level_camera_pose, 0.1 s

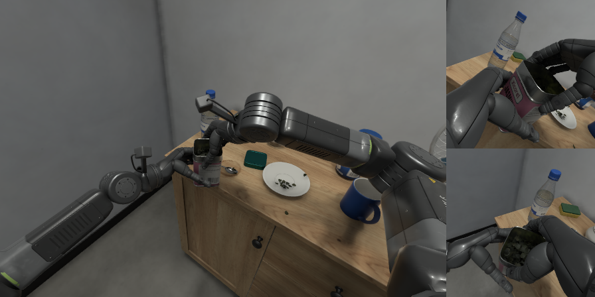R -25 360 417, -42 91 -5, -10 1 100, 67, tips 16 8 125, 20 90 127, 3 90 125, -13 90 122, -28 86 109. L -21 408 418, 93 35 9, 8 6 -100, 96, tips 15 12 123, 21 -106 124, 4 -104 126, -13 -104 122, -28 -101 104. Camera 499, 4 63 78, 100 -6 0
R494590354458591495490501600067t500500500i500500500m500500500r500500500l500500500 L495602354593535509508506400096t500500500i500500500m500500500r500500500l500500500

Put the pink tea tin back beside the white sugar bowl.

R494590354458591495490501600052t503549486i501481500m501479497r500494500 L493602354593535509508506400096t500498501i500501501m500501500l500499499
